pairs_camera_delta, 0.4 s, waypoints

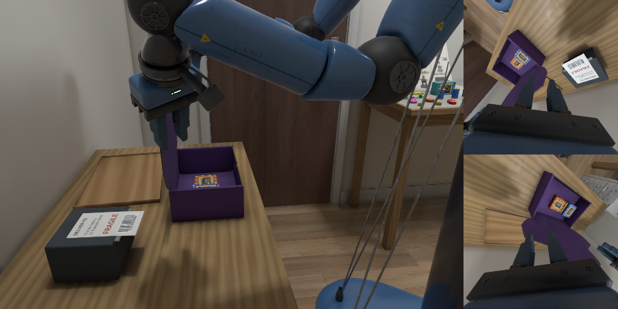R -117 -193 906, -7 100 -6, 67 0 -74, 28. L -102 -31 565, -8 66 74, -78 42 -46, 28. Base. Camera 1211, -3 -92 -38

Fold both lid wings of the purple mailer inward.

R: position x=-32 y=+1 z=-4 rotation rx=+2.5 ry=-39.4 rz=-3.7 | L: position x=-26 y=-21 z=+33 rotation rx=-3.1 ry=+23.4 rz=+20.1 | base forward=+0 left=+0 turn_left=+0.0
